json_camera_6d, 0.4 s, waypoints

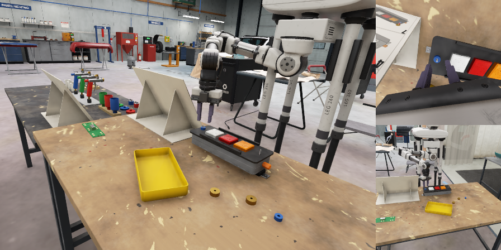R 67 -27 894, -7 93 35, 92 19 -33, 33. Base. Camera 407, 6 -93 -36
{"arm": {"position": [0.067, -0.027, 0.894], "rotation": [0.377, -0.302, 0.875, 0.924, 0.189, -0.332], "gripper": 0.033}, "base": [0.000, 0.000, 0.000]}

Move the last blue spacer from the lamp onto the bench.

{"arm": {"position": [0.065, 0.000, 0.909], "rotation": [0.374, -0.310, 0.874, 0.925, 0.190, -0.328], "gripper": 0.033}, "base": [0.000, 0.001, 0.000]}
